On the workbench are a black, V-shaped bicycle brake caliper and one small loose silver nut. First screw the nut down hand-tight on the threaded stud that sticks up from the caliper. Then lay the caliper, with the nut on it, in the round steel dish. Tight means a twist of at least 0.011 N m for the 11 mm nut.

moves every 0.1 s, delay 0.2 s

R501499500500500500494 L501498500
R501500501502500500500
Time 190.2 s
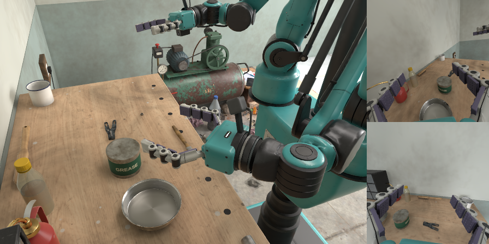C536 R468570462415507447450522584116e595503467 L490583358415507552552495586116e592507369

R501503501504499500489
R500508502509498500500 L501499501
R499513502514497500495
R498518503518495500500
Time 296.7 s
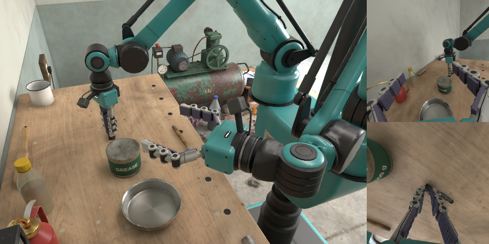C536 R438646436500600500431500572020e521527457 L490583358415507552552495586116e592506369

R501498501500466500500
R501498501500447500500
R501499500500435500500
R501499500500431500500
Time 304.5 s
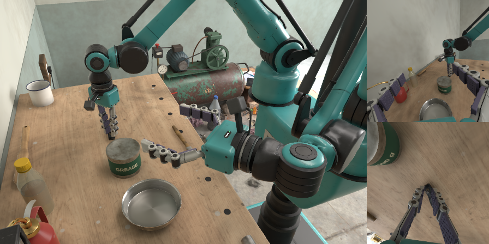C536 R438647436500600500408500540019e521527457 L490583358415507552552495586116e592506369

R500499500500430500500
R500498501500430500500
R501498501500430500500
R501498501500430500500
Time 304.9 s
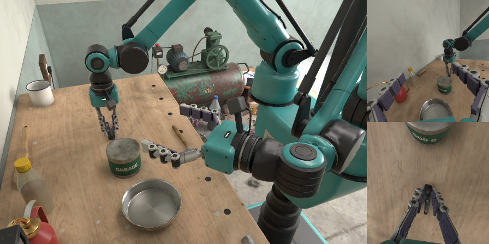C536 R438647436500600500407500462019e521527457 L490583358415507552552495586116e592506369

R501498500500430500500
R501499500500430500500
R501499500500430500500
R501499500500430500500
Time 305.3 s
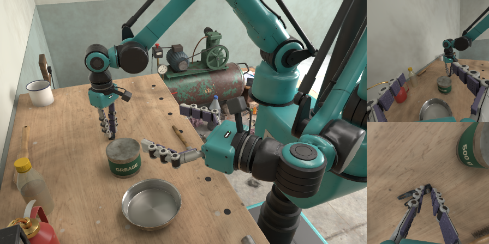C536 R438647436500600500463500407019e521527457 L490583358415507552552495586116e592506369

R501498500500430501500
R501498501500430501500
R501498501500430501500
R501498501500430500500
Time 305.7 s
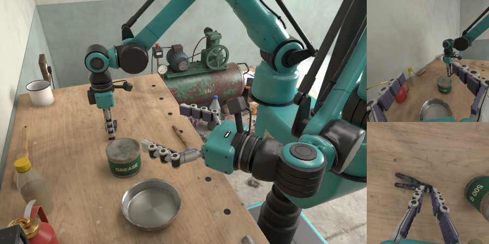C536 R438647436500600500541500409019e521527457 L490583358415507552552495586116e592506369

R501499500500430500500
R501499500500429500500
R501499500500429500500
R501498500500430500500
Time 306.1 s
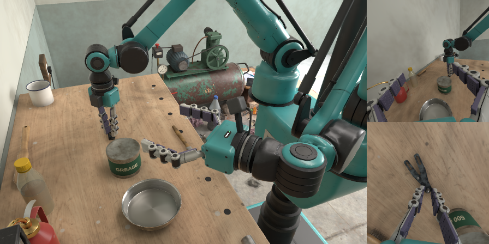C536 R438647436500600500594500466019e521527457 L490583358415507552552495586116e592506369

R501498500500430501500
R500498501500430501500
R501498501500430501500
R501498501500430500500
